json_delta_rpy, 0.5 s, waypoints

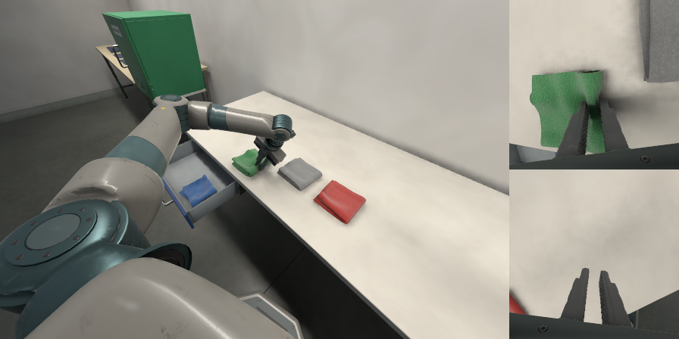R 527 -404 1001, 0 0 -100, -82 -58 0, 18. L 600 314 819, 10 35 -93, -25 -90 -36, 19. Base. Head 32 46. Camera 122 41 1365, 59 37 -72, 53 -85 0

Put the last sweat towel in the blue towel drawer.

{"right": {"position": {"x": 0.4, "y": 0.4, "z": 0.1}}, "left": {"position": {"x": 1.2, "y": 7.4, "z": -2.5}, "rotation": {"roll": 5.6, "pitch": -1.6, "yaw": -0.1}, "grip": 0.06}, "base": {"forward": 0.0, "left": 0.1, "turn_left": 0.1}}
